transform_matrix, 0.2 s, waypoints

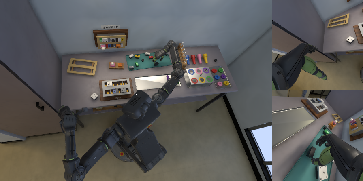R 377 -581 79, 0 -1 -100, 30 95 -1, 56, tips 15 11 124, 24 82 125, 6 82 125, -10 40 66, -22 39 60. L 302 356 306, 0 0 -100, -100 0 0, 96, tips 15 12 123, 21 -106 124, 4 -106 125, -13 -107 122, -28 -104 102. Base. Camera -131 301 1377, 26 -35 -90, -63 -77 11
right matrix: -0.955 0.297 0.000 0.377 0.297 0.955 -0.007 -0.581 -0.002 -0.006 -1.000 0.079; gripper: 0.056; thumb: 0.015 0.011 0.124; index: 0.024 0.082 0.125; middle: 0.006 0.082 0.125; ring: -0.010 0.040 0.066; little: -0.022 0.039 0.060
left matrix: 0.000 -1.000 0.000 0.302 -1.000 0.000 0.001 0.356 -0.001 0.000 -1.000 0.306; gripper: 0.096; thumb: 0.015 0.012 0.123; index: 0.021 -0.106 0.124; middle: 0.004 -0.106 0.125; ring: -0.013 -0.107 0.122; little: -0.028 -0.104 0.102
base: 0.000 0.000 0.000

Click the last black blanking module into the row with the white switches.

right matrix: -0.955 0.297 0.002 0.377 0.297 0.955 -0.006 -0.579 -0.004 -0.005 -1.000 0.079; thumb: 0.015 0.012 0.124; middle: 0.007 0.082 0.125; ring: -0.010 0.040 0.065; little: -0.021 0.039 0.059
left matrix: 0.000 -1.000 -0.001 0.302 -1.000 0.000 -0.001 0.356 0.001 0.001 -1.000 0.306
